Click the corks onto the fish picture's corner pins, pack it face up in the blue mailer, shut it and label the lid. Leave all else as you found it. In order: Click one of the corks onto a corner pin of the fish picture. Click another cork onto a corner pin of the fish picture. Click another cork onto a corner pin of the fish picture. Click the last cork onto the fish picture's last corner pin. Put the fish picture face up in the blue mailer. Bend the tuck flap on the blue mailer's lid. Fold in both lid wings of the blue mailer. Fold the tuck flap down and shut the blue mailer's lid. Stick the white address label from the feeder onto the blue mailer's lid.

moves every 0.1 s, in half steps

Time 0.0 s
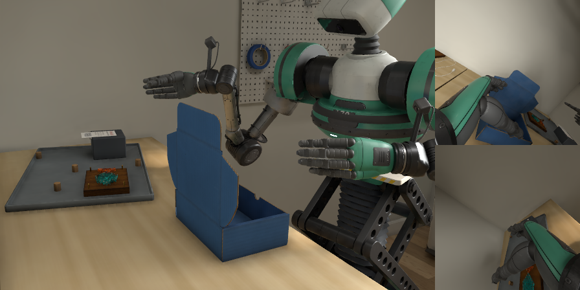C515 R454532546404511473474510596096t515488623i521606624m504606625r487607622l472604602e524589586 L552552453422515561562523575096t515512623i521394624m504394625r487393622l472396602e668593481

hold
Rm500498500
Ri498500500m500481499r500489501l500498501
Ri496500500m500456485r500458494l502476507
Ri495500500m502446462r502437467l506446496
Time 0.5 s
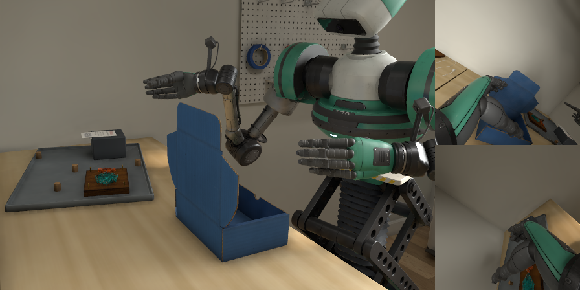C515 R454532546404511473474510596085t515488623i518605624m504571616r487575619l473588608e524589586 L552552453422515560562523575096t515512623i521394624m504394625r487393622l472396602e668593481

Rm502461457r503451448l507440468
Ri498500500m502484470l505463455
Rl501490466
Rm500499494l500500486
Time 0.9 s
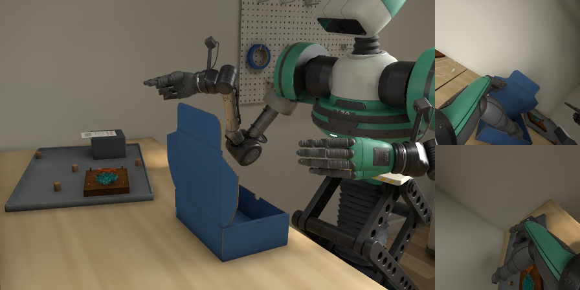C515 R454532546404511473474510596072t515488623i515605624m506544579r490539571l479538566e524589586 L552552453422515560562523575096t515512623i521394624m504394625r487393622l472396602e668593481

Rm500500496r500500498l500502495
R493500508m500500497r500501496l500501497e508504497
R483498521r500501496e518512492
R468498539r500500498e519512501
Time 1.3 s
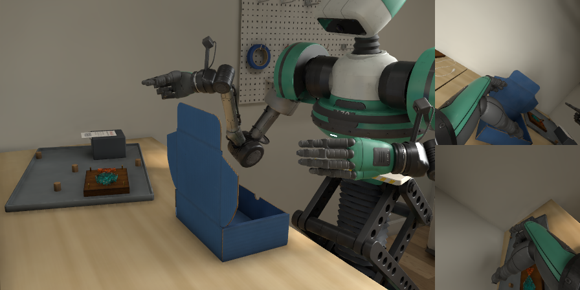C515 R452532549404511473474510596072t515488623i515606624m506544574r490540567l478539560e526590585 L552552453422515560562523575096t515512623i521394624m504394625r487393622l472396602e668593481

R453500555r500500499e512504519
R443500566e508498531
R441498570e505496532
R452498559e502496524
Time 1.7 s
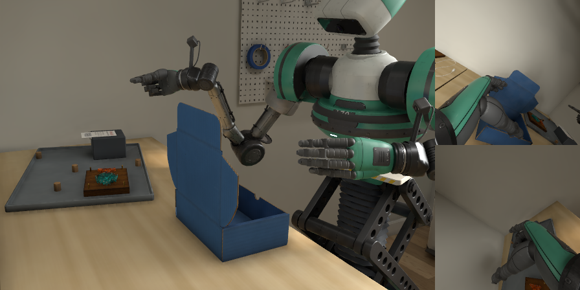C515 R442532560404511473474510596072t515488623i515606624m506544574r490540566l478539560e528591590 L552552453422515560562523575096t515512623i521394624m504394625r487393622l472396602e668593481

R465498542e500496517
R480498524
R491498512
hold
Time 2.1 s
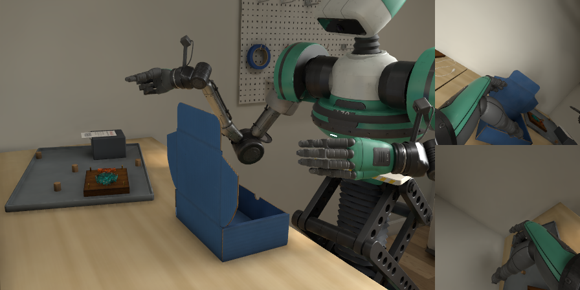C515 R436532567404511473474510596072t515488623i515606624m506544574r490540566l478539560e528590593 L552552453422515560562523575096t515512623i521394624m504394625r487393622l472396602e668593481

hold
hold
B499497501
B498491503
B496481507
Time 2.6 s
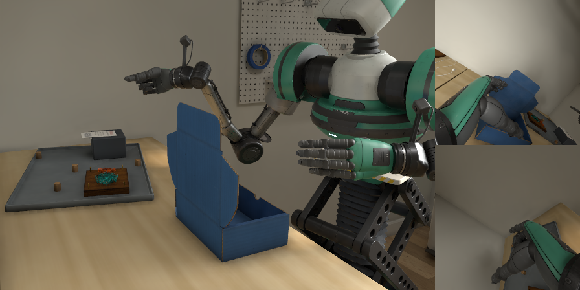C515 R436532567404511473474510596072t515488623i515606624m506544574r490540566l478539560e527590594 L552552454421514560562523575096t515512623i521394624m504394625r487393622l472396602e668593483

R498502506 B494472511
B492464514
B491458515
B490453517
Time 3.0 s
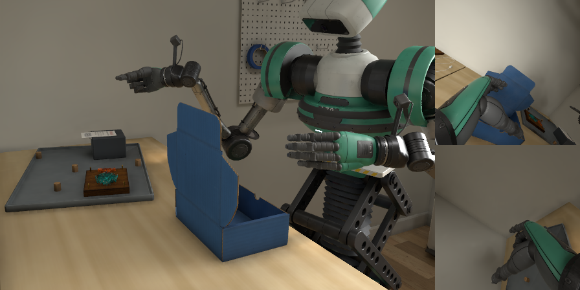C515 R427532575406511469470510595072t515488623i515606624m506544574r490540566l478539560e518590603 L548552467419515557559523578096t515512623i521394624m504394625r487393622l472396602e663593498

B490450518
B490449519
B490451518
B490454517
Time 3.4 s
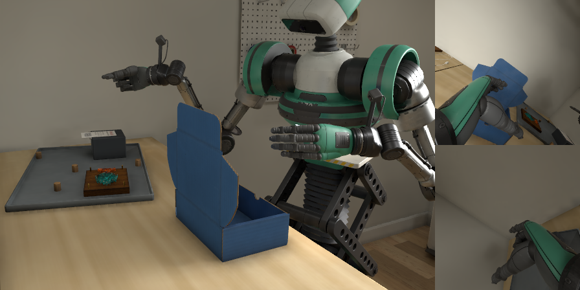C515 R414532584407511464465511593072t515488623i515606624m506544574r490540566l478539560e504590617 L541552483416515552554523581096t515512623i521394624m504394625r487393622l472396602e654593520

B491459515
B492465513
B494473510
B496482507
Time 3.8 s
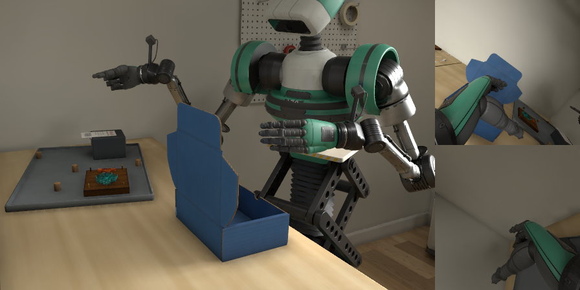C515 R406532590409511460462511592072t515488623i515606624m506544574r490540566l478539560e494590627 L536552493414515549551523583096t515512623i521394624m504394625r487393622l472396602e648593535

B499492504
hold
hold
hold
